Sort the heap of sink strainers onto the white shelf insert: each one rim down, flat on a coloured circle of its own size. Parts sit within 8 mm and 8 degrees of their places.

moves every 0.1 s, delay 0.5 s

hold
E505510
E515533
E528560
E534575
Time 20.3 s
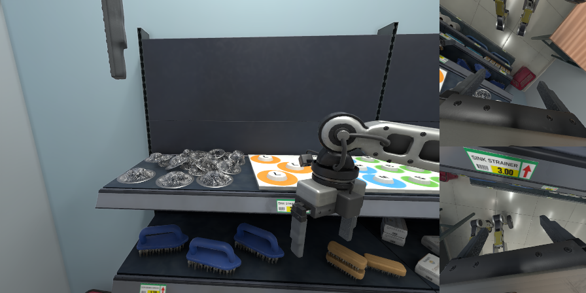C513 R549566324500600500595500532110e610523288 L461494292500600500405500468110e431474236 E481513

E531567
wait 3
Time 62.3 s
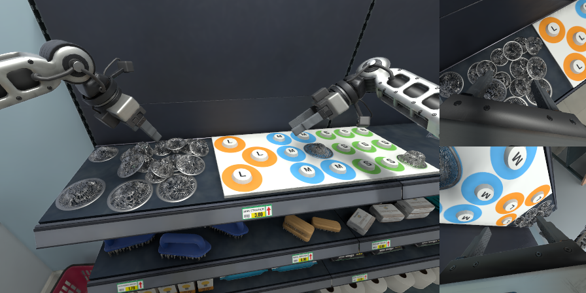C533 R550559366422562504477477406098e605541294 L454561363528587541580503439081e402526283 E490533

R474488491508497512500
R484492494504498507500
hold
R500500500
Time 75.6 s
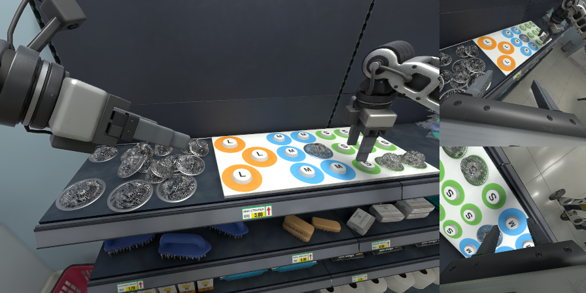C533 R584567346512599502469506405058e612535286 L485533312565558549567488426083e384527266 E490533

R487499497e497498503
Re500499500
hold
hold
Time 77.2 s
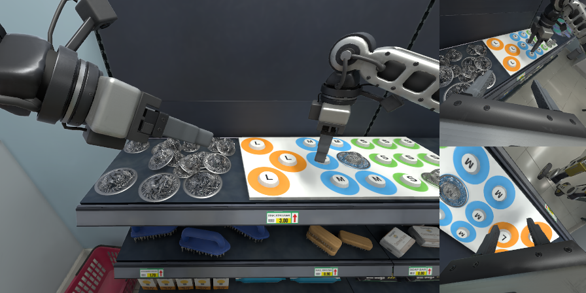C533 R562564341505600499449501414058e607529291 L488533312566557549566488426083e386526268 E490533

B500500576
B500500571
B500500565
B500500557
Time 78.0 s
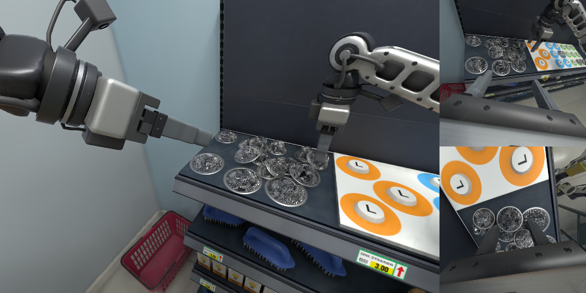C533 R562564341505600499449501414058e607529292 L488533312566557549566488426083e386527268 E490533

R502500500
L501500500
hold
hold
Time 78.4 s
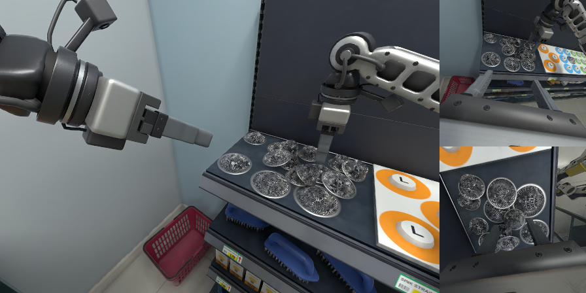C533 R562564341505600499449501414058e607529292 L488533312566557549566488426083e386527269 E490533

hold
E492500
E469500
E436500
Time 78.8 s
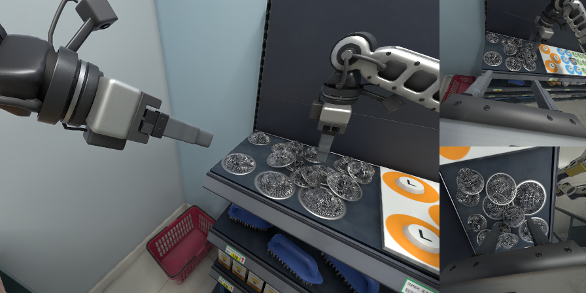C533 R562564341505600499449501414058e607529291 L488533312566557549566488426083e386526269 E490533

E403500
E380500
E371500
E379500
E403500
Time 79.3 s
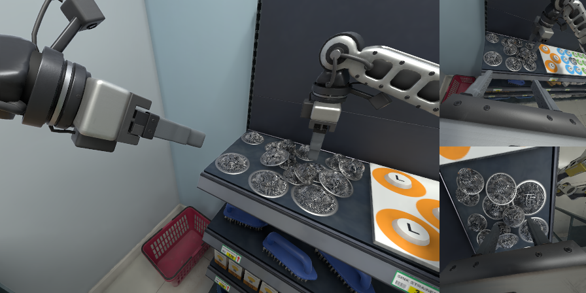C533 R550564347505600499459501409058e600529302 L480533311560557556573488433083e383526257 E484533

E439500
hold
hold
hold
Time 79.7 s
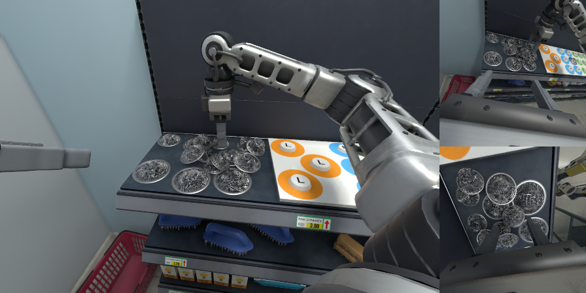C533 R485564357504600502509501400058e550529343 L441533290525557579597488478083e384526195 E454533

hold
hold
hold
R501507501500500500504
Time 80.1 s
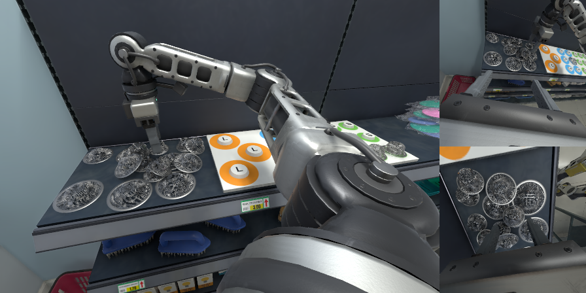C533 R458564351504600503530501405058e525529351 L430533277508557582599488499083e393526172 E442533

R502514501
R504522501
R503526501
R502527501
R501525501
R501520501
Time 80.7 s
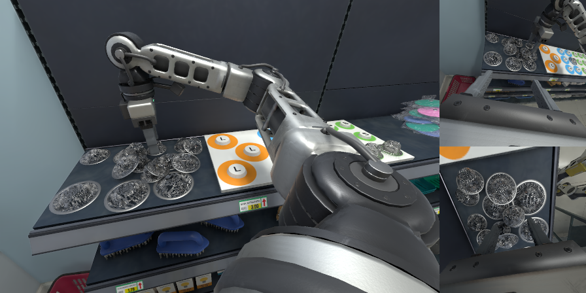C533 R458566351504600503530501405062e526530351 L430533277508557582599488499083e394526172 E442533

R501513500
R501506500
R500502500
hold
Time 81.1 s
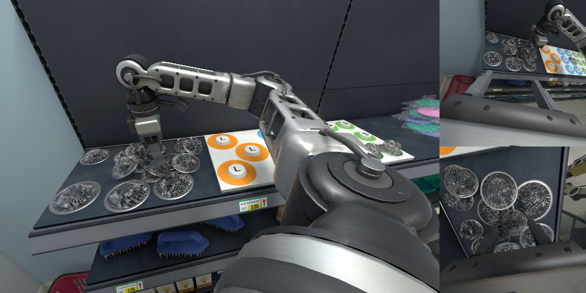C533 R459576351504600503530501405062e528534351 L430533277508557582599488499083e394526172 E442533

hold
R500500500500501500479
hold
hold
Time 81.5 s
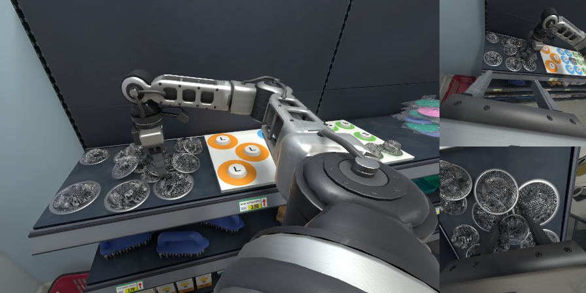C533 R459581352504600503530501405062e529535351 L430533277508557582599488499083e394526172 E442533

hold
hold
R500500500500500500493
hold
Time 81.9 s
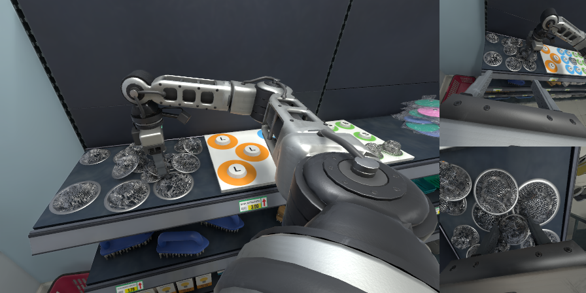C533 R459581351504600503529501404048e529535351 L430533277508557582599488499083e394526172 E442533

hold
R501486501
R506473503
R522468509500499500500
R540472517500499499500
R552482523501499498500
R557493525502498496500
R559499526503497495500
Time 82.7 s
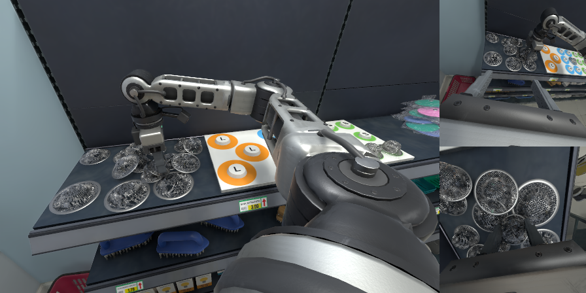C533 R460577352504600503529502404048e529534351 L430533277508557582599488499083e394526172 E442533

R559501526504497494500
R559502526504497493500
R559502526504497493500
R559502527504497493500
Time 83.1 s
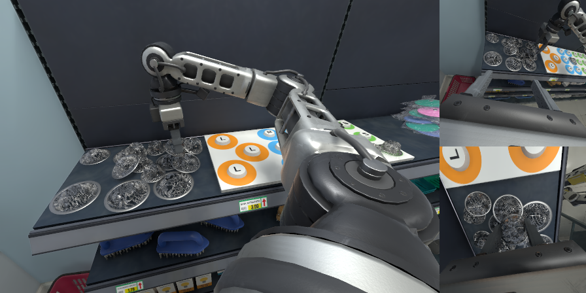C533 R477568359505600504531502405048e546533349 L430533277508557582599488499083e394527172 E442533

R559501527504496493500
R559501526503496493500e527503482
R559501526503497493500e525504482
R559501527504497492500e522502482
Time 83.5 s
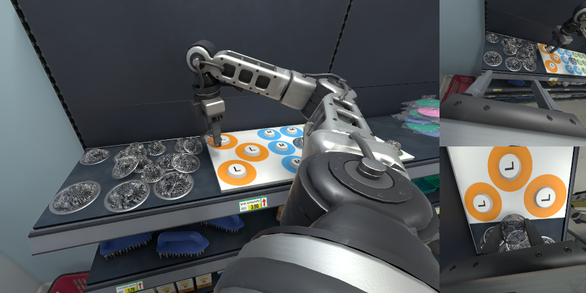C533 R503568370513599509536504407048e563534342 L430533277508557582599488499083e394527172 E442533

R559501527504496492500e519500483
R559501526504496493500e517500484
R559501526503497493500e514500486
R559501526503497492500e511498488
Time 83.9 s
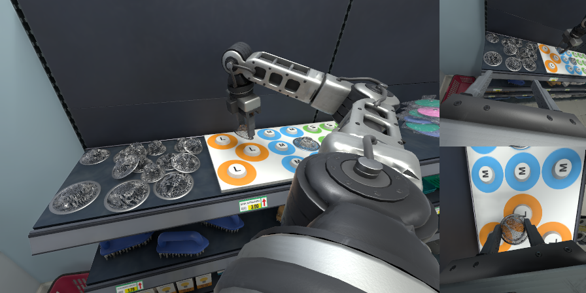C533 R528568381522596515541505409048e575534333 L430532277508557582599488499083e394526172 E442533

R559501527504496492500e509498490
R558500527504496493500e506499493
R558500526503497493500
R558501527503497493500
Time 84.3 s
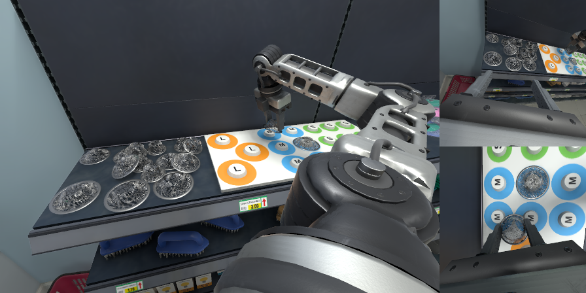C533 R554569392532593521546505411048e582534326 L430533277508557582599488499083e394526172 E442533

R558501527503497494500
R557504526502498495500
R553508525502499497500e488503514
R541514520
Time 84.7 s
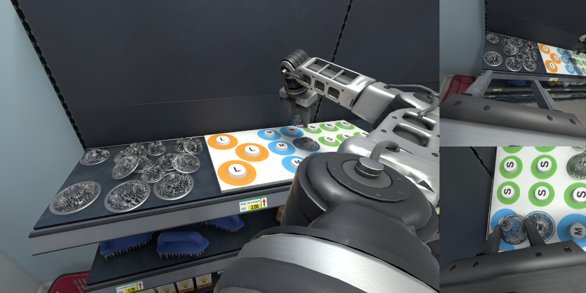C533 R579570403540588526550503414048e585534323 L430533277508557582599488499083e394527172 E442533

R526518514501499499500
R512512508
R502504504
hold
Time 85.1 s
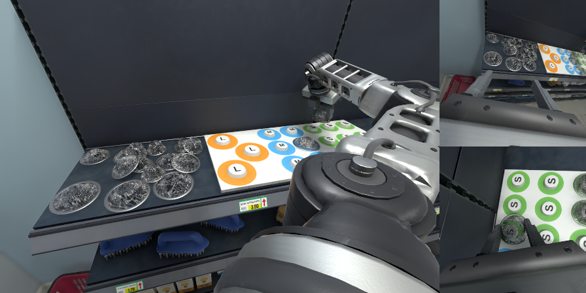C533 R605571414546584529553501415048e582533327 L430533277508557582599488499083e394526172 E442533

hold
hold
hold
R498506500
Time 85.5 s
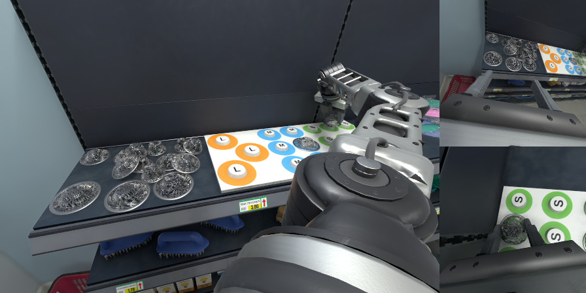C533 R615577418547583531554500416048e579534330 L430533277508557582599488499083e394527172 E442533

R498512500
R499514500
R500512500
hold
R500502500
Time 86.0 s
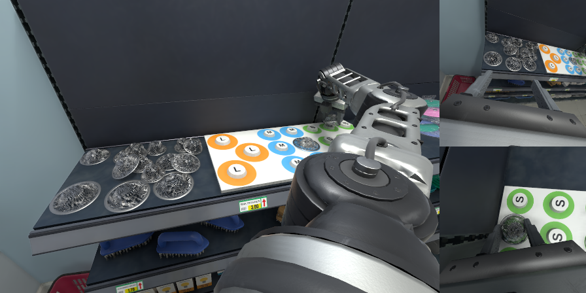C533 R615577419547583531554501416048e579534330 L430533277508557582599488499083e394527172 E442533

hold
hold
R500500500500500500511
hold
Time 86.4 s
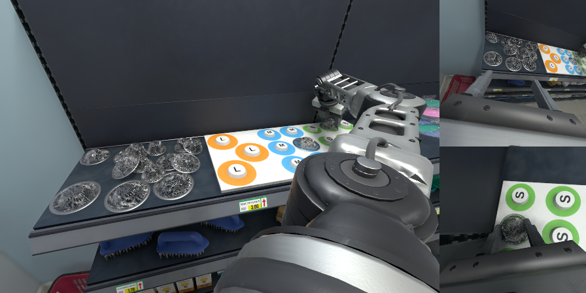C533 R614582418547583531554501416048e579535330 L430533277508557582599488499083e394527172 E442533

hold
hold
R498493499
R494480498
R481473493500500501500
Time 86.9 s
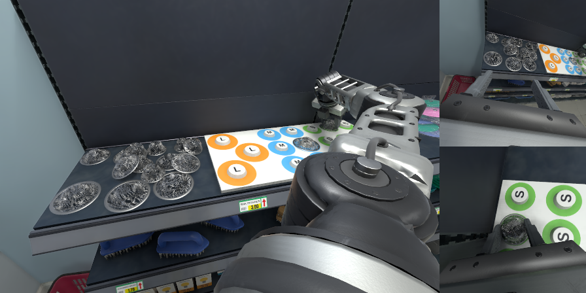C533 R614582419547583531554501416059e579535330 L430533277508557582599488499083e394527172 E442533

R461475486500499502500e513498487
R446483481501498504500e515502485
R439491479501497506500e512503487
R436497478501496508500e509502490
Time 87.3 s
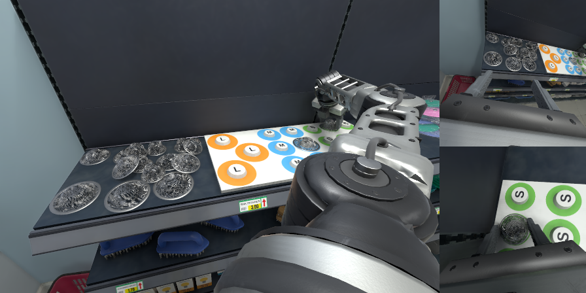C533 R614580418547583531554501416059e579534329 L430533277508557582599488499083e394527172 E442533

R435499478501495510500e506503493
R435499478500495511500e503504496
R435499478500495511500e500504499
R434500478501494511500e498505502
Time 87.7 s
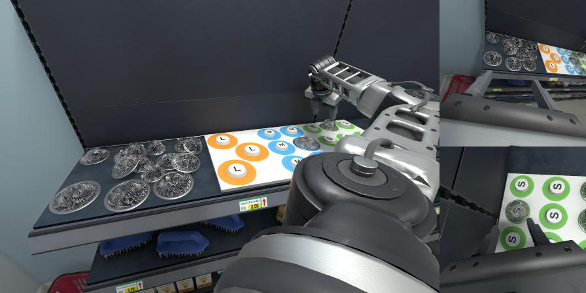C533 R596570412543584533556504417059e585534323 L430533277508557582599488499083e394526172 E442533

R434500478501494511500e496504505
R433499478501494511500e494502508
R433499477500494511500e491502511
R434499477500494511500e489502513
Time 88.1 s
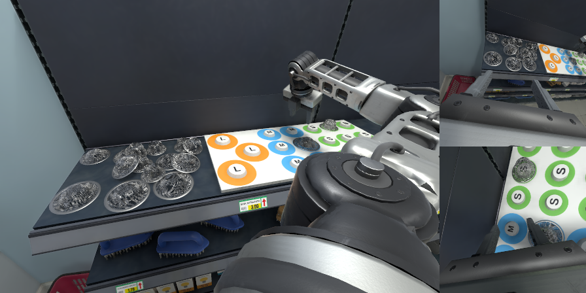C533 R569569403529588537560513421059e587535321 L430533277508557582599488499083e394526172 E442533

R435498478501495511500e486501515
R435498478501495510500e483499518
R435498478501494510500e480498519
R436498478501495509500
